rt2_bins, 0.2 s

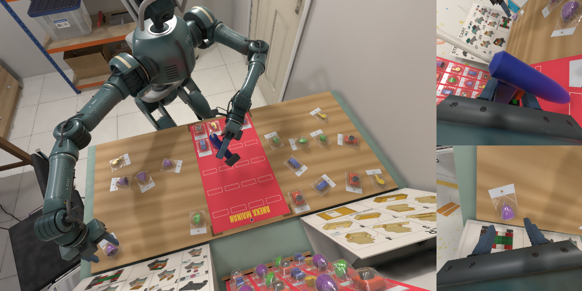R 461 -690 913, 26 -2 -97, 11 99 1, 61. L 532 -218 950, 24 -90 -38, -42 25 -87, 43. Base. Camera 804 -491 1661, -37 36 -86, 76 65 -5

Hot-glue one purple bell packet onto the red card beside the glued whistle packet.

0 128 127 122 128 128 130 115 128 128 128 128 128 128 174 128 128 128
